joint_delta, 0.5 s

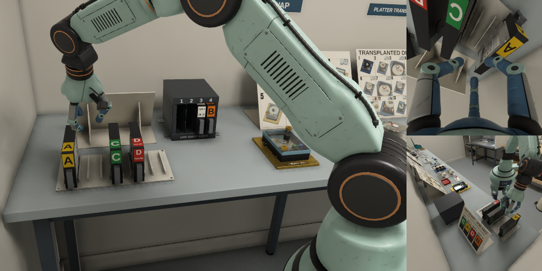R joints 11 36 72 -18 51 -34, 627 -188 168, 19 -30 -93, 84 54 0, 45, tips 0 -31 146, 26 16 147, -26 15 146. Torso joints 280. Camera 111 519 560, 24 -86 -45, -95 -30 7

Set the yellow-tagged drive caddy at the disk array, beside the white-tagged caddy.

R460567396506549526501t500499501i500500500m500500500
